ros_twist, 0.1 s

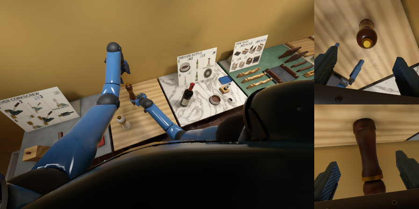R 596 32 127, 73 34 -59, -42 91 1, 94. L 685 74 299, 1 0 -100, 80 -60 1, 94. Base. Camera 91 -17 897, 45 -12 -88, -26 -97 0

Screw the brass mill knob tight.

right_twist: {linear: {x: -0.034, y: -0.016, z: 0.020}, angular: {x: -0.05, y: 0.04, z: 0.00}}
right_gripper: {position: 0.094}
left_twist: {linear: {x: 0.000, y: 0.000, z: 0.000}, angular: {x: 0.00, y: 0.00, z: 0.00}}
left_gripper: {position: 0.094}
cmd_vel: {linear: {x: 0.000, y: 0.000}, angular: {z: 0.00}}
